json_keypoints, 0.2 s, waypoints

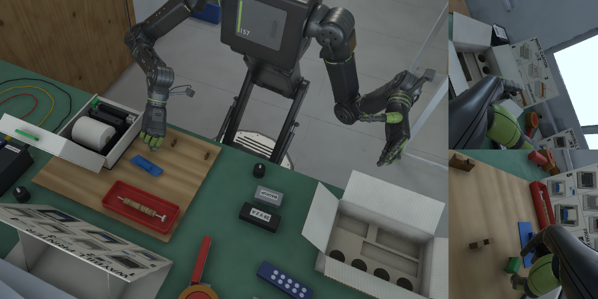R 494 -163 46, 22 -29 -93, 76 65 -2, 20, tips 15 23 124, 15 71 125, 7 44 74, -10 40 66, -21 39 59. L 351 448 310, 83 -55 1, -52 -78 35, 96, tips 15 12 123, 21 -106 124, 4 -106 125, -13 -107 122, -28 -104 102. Base. Camera 1064 369 1004, -55 -26 -79, -49 87 5
{"right": {"points": [467.2, -128.6, 157.9, 478.6, -176.2, 46.5, 508.6, -150.4, 45.6], "thumb": [14.9, 22.7, 123.9], "index": [15.2, 71.2, 125.1], "middle": [6.5, 43.5, 73.9], "ring": [-9.8, 39.9, 66.0], "little": [-21.4, 38.8, 59.5]}, "left": {"points": [251.5, 514.2, 309.0, 321.0, 402.5, 330.4, 381.7, 492.8, 290.0], "thumb": [15.0, 12.0, 123.1], "index": [21.1, -105.6, 124.2], "middle": [4.0, -106.2, 125.3], "ring": [-12.6, -106.9, 121.5], "little": [-28.2, -104.4, 102.2]}, "base": [0.0, 0.0, 0.000]}

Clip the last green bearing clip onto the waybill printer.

{"right": {"points": [467.3, -128.1, 147.8, 480.3, -174.3, 36.4, 507.3, -151.2, 35.7], "thumb": [14.8, 25.0, 123.9], "index": [15.2, 67.2, 125.1], "middle": [6.5, 43.2, 73.4], "ring": [-9.8, 39.9, 66.1], "little": [-21.2, 38.6, 59.6]}, "left": {"points": [251.6, 514.2, 308.9, 321.1, 402.5, 330.4, 381.8, 492.8, 290.1]}, "base": [0.0, -0.1, 0.000]}
